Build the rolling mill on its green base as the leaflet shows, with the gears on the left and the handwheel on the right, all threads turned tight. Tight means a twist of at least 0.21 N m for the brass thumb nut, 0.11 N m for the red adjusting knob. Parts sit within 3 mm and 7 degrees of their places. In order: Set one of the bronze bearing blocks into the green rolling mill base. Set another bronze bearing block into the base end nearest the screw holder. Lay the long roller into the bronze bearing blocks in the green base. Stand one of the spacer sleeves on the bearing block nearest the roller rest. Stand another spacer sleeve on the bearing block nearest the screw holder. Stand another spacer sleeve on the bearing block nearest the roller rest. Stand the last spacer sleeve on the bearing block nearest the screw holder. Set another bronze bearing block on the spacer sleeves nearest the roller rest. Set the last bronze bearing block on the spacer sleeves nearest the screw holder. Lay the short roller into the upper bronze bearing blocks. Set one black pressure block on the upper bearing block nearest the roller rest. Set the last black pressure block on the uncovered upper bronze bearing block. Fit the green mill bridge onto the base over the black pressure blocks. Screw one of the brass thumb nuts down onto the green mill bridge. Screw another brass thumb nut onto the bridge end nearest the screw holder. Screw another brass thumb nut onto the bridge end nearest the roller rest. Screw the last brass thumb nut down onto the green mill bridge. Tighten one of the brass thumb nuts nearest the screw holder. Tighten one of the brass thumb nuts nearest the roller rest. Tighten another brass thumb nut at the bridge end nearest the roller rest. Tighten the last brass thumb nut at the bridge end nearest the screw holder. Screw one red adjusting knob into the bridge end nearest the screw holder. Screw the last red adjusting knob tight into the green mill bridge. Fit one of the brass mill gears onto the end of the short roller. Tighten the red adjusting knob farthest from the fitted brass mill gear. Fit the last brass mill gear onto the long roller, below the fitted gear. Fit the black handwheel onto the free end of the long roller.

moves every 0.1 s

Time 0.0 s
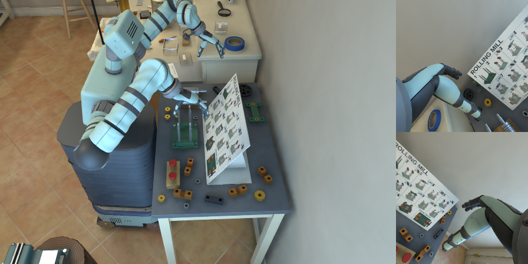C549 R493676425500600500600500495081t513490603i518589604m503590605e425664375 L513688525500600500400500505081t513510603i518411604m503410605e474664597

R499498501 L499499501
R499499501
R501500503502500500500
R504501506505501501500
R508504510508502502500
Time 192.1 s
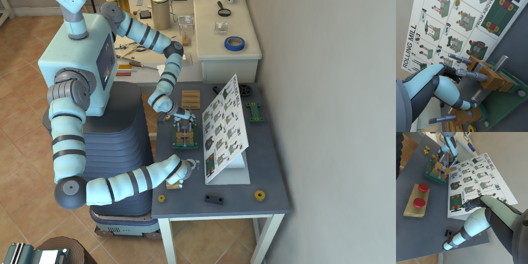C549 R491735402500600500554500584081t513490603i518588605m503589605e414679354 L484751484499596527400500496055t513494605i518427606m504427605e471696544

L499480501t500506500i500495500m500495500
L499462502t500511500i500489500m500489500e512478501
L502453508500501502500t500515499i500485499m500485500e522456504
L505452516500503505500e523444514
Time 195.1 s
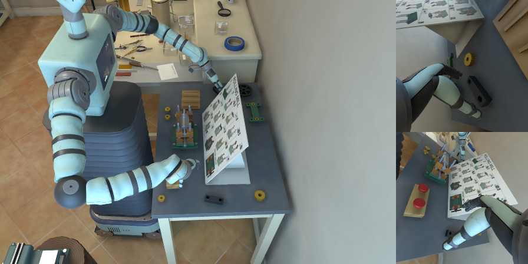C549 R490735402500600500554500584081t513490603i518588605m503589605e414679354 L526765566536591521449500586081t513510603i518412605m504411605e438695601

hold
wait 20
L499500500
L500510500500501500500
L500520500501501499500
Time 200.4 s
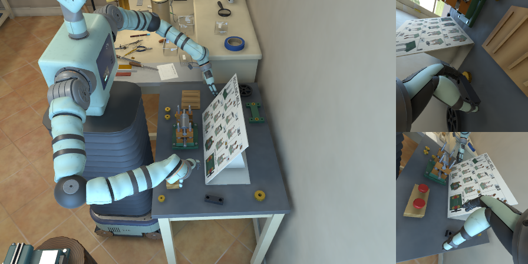C549 R490735402500600500554500584081t513490603i518588605m503589605e414679354 L518761555533594512482494598070t513501605i518418605m504418605e441692602

L470467460501538507500
L470466459500540503500
L470465460498540501500
L470464461496539500500
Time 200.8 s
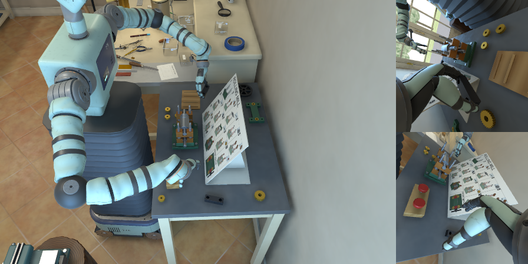C549 R491735402500600500554500584081t513490603i518588605m503589605e414679354 L507749538532595495534494594070t513501605i518418605m504418605e446687601

L471465461494539499500
L471466460493539499500
L472467459493539499500
L474470458495539499500
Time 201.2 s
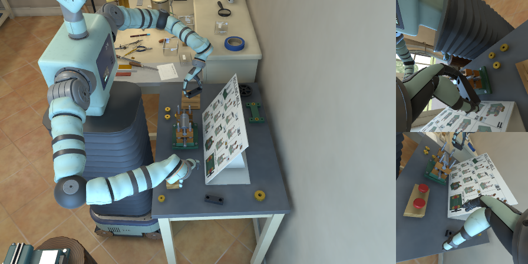C549 R490735402500600500554500584081t513490603i518588605m503589605e414679354 L495734520523592470580500560070t513501604i518418605m504418605e454684596

L475474457496538500500
L478483462497534500500
L482492468498528499500
L487502479499518499500
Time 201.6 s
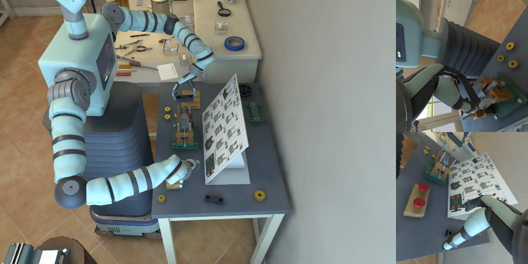C549 R491735402500600500554500584081t513490603i518588605m503589605e414679354 L484728501504591458600500509070t513501604i518418605m504418605e467684581

L493508490499509499500
L496506498499504500500
L498502501
L499500501
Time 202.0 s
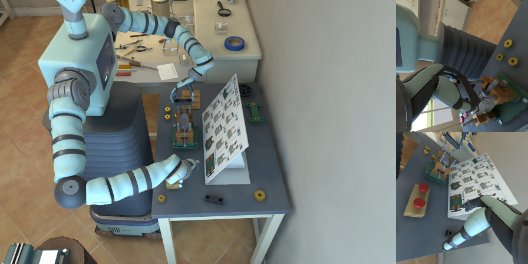C549 R490735402500600500554500584081t513490603i518588605m503589605e414679354 L483731500502590457600500504070t513501604i518418605m504418605e468686577

L499500501
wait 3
L499498501
hold
L499498502
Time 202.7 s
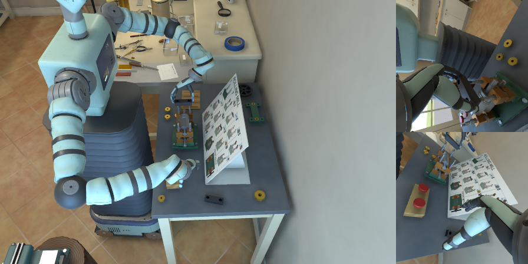C549 R490735402500600500554500584081t513490603i518588605m503589605e414679354 L483731500502590457600500504070t513501604i518418605m504418605e468686577

hold
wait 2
L500499502
L501501502500501499500
L500504501
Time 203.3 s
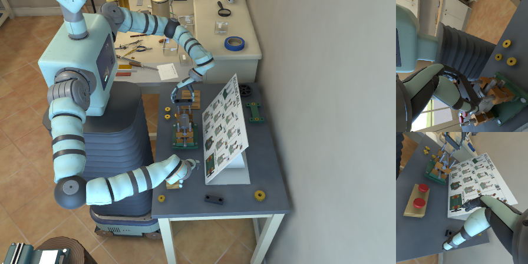C549 R490735402500600500554500584081t513490603i518588605m503589605e414679354 L484732500502590457600499503070t513501604i518418605m504418605e468686577

L499507501
L499509501
L498511501
L498511501
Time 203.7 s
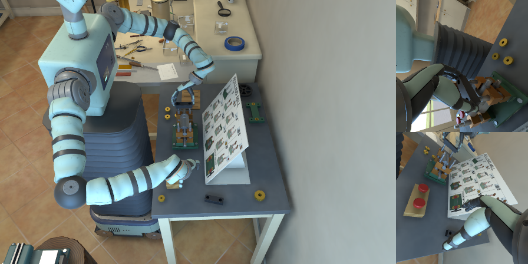C549 R490735402500600500554500584081t513490603i518588605m503589605e414679354 L484737500502591458600499503070t513501604i518418605m504418605e467689577

L499508501
L499506501
L499504501
L499502501t500470498
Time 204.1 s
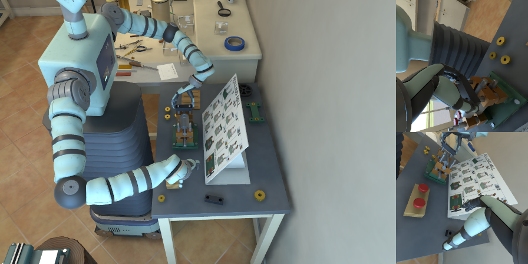C549 R490735402500600500554500584081t513490603i518588605m503589605e414679354 L484740500502590457600499503070t513501604i518418605m503418605e466691576

L499503501
hold
hold
hold
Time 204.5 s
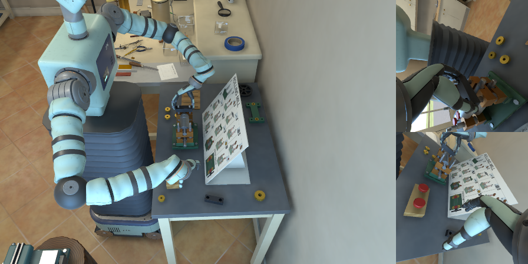C549 R490735402500600500554500584081t513490603i518588605m503589605e414679354 L484741500502590457600499503070t512501604i517418605m503418605e466692576

hold
hold
hold
L499505501
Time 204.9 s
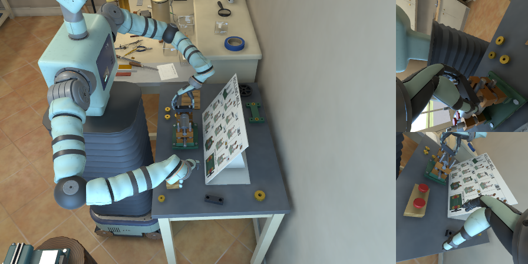C549 R490735402500600500554500584081t513490603i518588605m503589605e414679354 L484741500502590457600499503070t512501604i517418605m503418606e465692576

L499512501
L499510502
L499507502
hold
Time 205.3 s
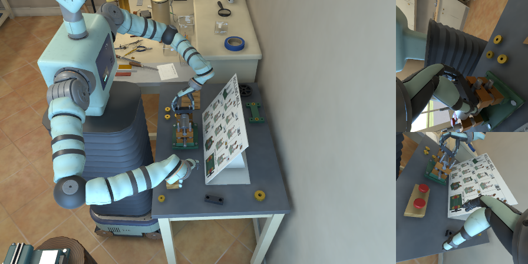C549 R490735402501600500554500584081t513490603i518588605m503589605e414679354 L483744500502590457600499503070t510501604i517418605m503418605e465693575

Lt504470499
hold
hold
L499505500
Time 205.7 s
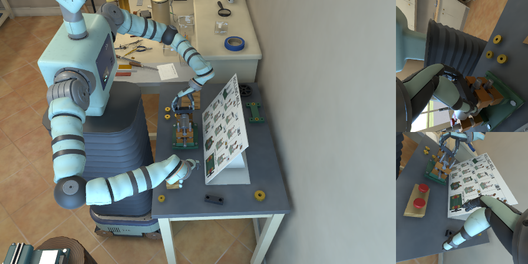C549 R490735402500600500554500584081t513490603i518588605m503589605e414679354 L483745500502590457600499503069t510500604i517418605m503418605e465694575

L499506500t505471499
L499505501
hold
hold
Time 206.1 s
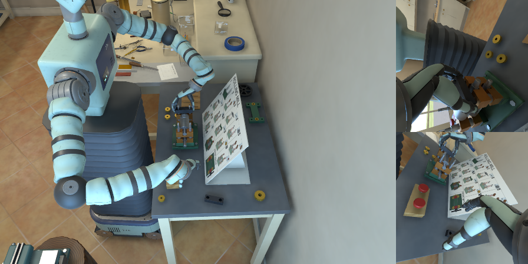C549 R490735402500600500554500584081t513490603i518588605m503589605e414679354 L484746500502590457600500503070t511500604i517418605m503418605e465694574

hold
L499501501
L499498502
L498498501500498500500
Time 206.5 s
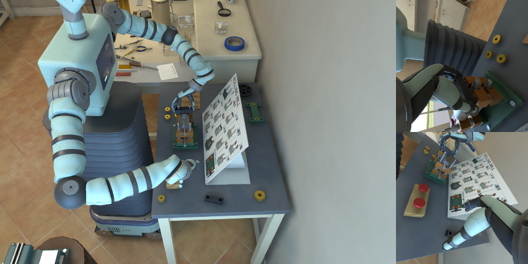C549 R490735402500600500554500584081t513490603i518588605m503589605e414679354 L484746500501590457600500503070t511501604i517418605m503418605e465694575

L498499501500497500500
L498500501500499499500
L498500500500502499500t505471498
L499500500500503500500
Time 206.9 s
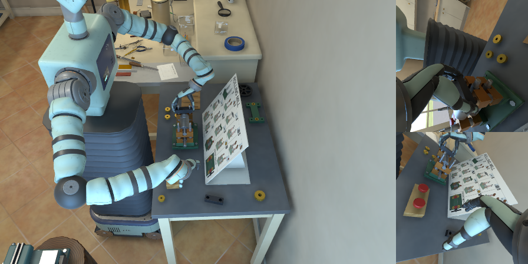C549 R490735402500600500554500584081t513490603i518588605m503589605e414679354 L484746500502591458600499503070t512501604i518418605m504418605e465694574

L500501500500502500500
L500501501500499500500
L500501502500496500500
hold
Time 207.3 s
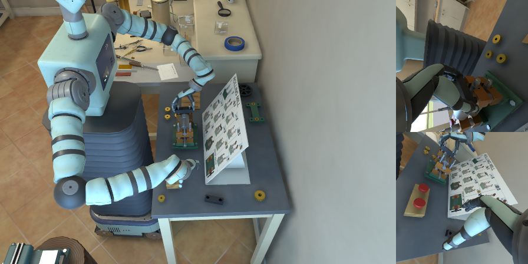C549 R490735402501600500554500584081t513490603i518588605m503589605e414679354 L484746500501591458600500502070t513501604i518418605m504418605e465694574

L499501503
L499502502500501500500
L498502502500502500500
L497502501500502499500
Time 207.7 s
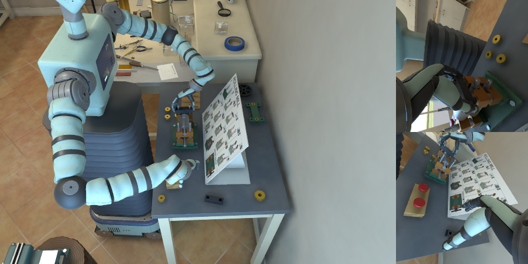C549 R490735402500600500554500584081t513490603i518588605m503589605e414679354 L484746500501590457600500502070t512501604i517418605m503417605e465694574

hold
L498503500500498500500
L498503500500496500500
L498503500500498500500
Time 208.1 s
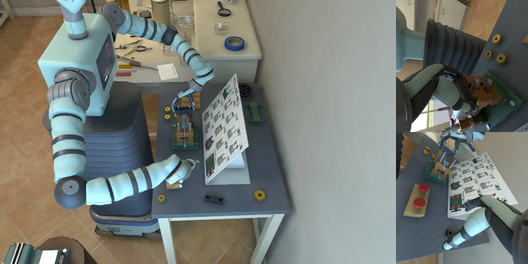C549 R490735402500600500554500584081t513490603i518588605m503589605e414679354 L484746500502590457600499504070t512501604i518418605m503418605e464694575

L499503501500501500500
hold
hold
hold
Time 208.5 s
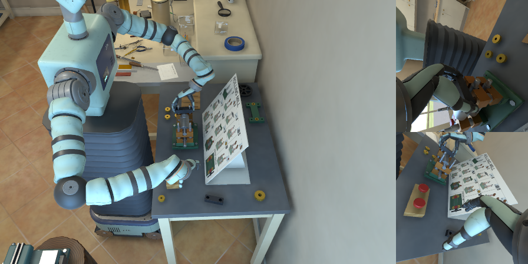C549 R490735402500600500554500584081t513490603i518588605m503589605e414679354 L484746500502590457600500503070t512501604i517418605m503418605e465694574

hold
L499500502
L498498503
L497498502500498500500
L497499501500497500500
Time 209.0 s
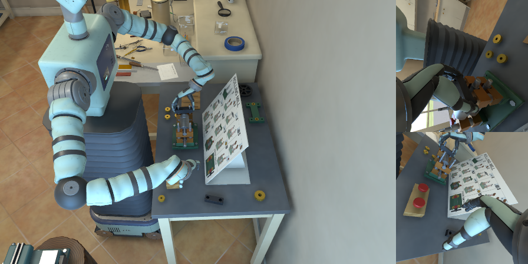C549 R491735402500600500554500584081t513490603i518588605m503589605e414679354 L484746500502590457600500504070t512501604i518418605m504418605e464694575

L497499500500499500500
L498499500500502499500
L499500499500503499500
L500500499
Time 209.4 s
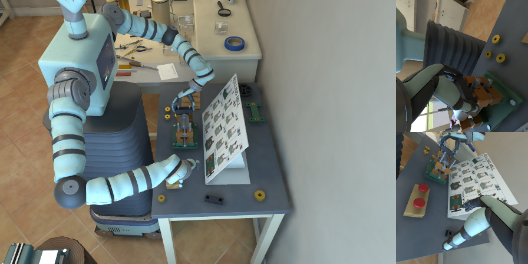C549 R490735402500600500554500584081t513490603i518588605m503589605e413679354 L484746500501590457600499501070t514501604i518418605m504418605e465694574

L501500501500499500500
L501501502500497500500
L500501503500496500500
L499501504m499512500
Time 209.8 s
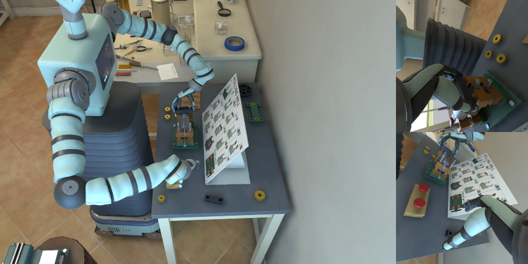C549 R490735402500600500554500584081t513490603i518588605m503589605e414679354 L484746500503590457600499504070t512500604i518418605m503417605e464694575

L498502503500501500500
L497502502500503500500
hold
L496502500
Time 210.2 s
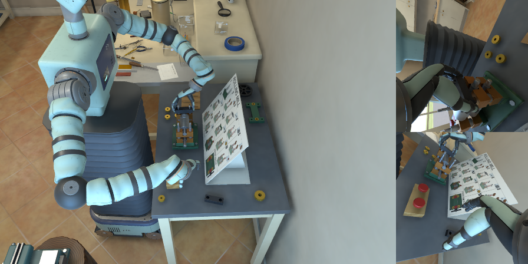C549 R491735402500600500554500584081t513490603i518588605m503589605e414679354 L484746500501590457600499502070t512501604i517418605m502418605e465694575

L497502499500498500500
L498503498500497500500
L498503500
L499502501500500500500
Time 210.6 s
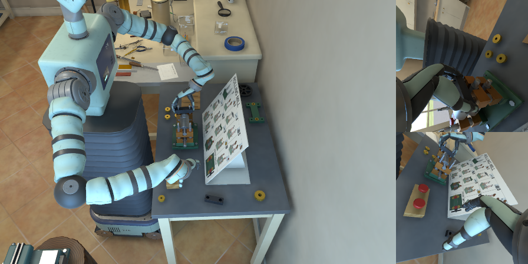C549 R490735402500600500554500584081t513490603i518588605m503589605e414679354 L484746500502590457600499504070t512501604i517418605m502418605e464694575

L499502501500501500500
hold
hold
hold
L499499501503500503500
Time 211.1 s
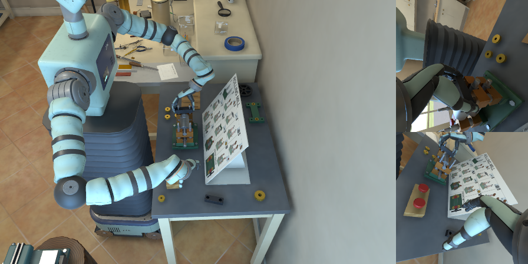C549 R490735402500600500554500584081t513490603i518588605m503589605e414679354 L484746500502590457600499503070t513501604i517418605m502418605e464694575

L499495501506501505500
L499495501508500503500
L499496501508500501500
L498496502506500500500
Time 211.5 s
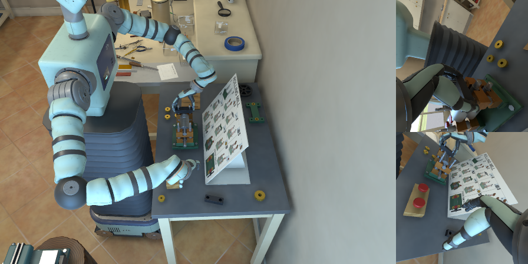C549 R491735402500600500554500584081t513490603i518588605m503589605e414679354 L484745500497594467600504502070t514501604i517418605m502418606e468691571

L498497503504500500500
L499499503
L499500502t502471498m501512499
L499501503
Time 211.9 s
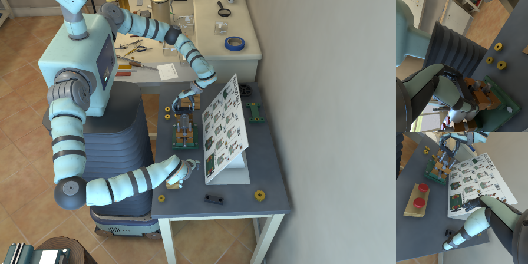C549 R490735402500600500554500584081t513490603i518588605m503589605e414679354 L484746500497595470600504502070t513501604i517418605m502418606e469690570

L499501503
L499501502499500500500
L499502502
L499501502498500500500
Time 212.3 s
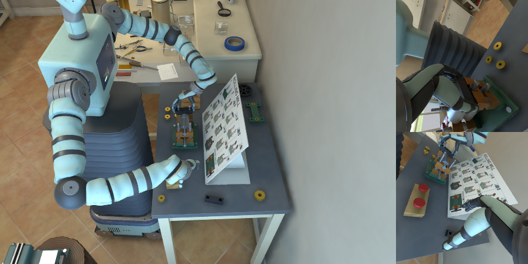C549 R490735402500600500554500584081t513490603i518588605m503589605e414679354 L484747501496595470600505502070t513501604i517418605m502418605e468691570

L499501502t501471498m501512500
hold
hold
hold
L498499502499500500500t500485501i500511501m501506500
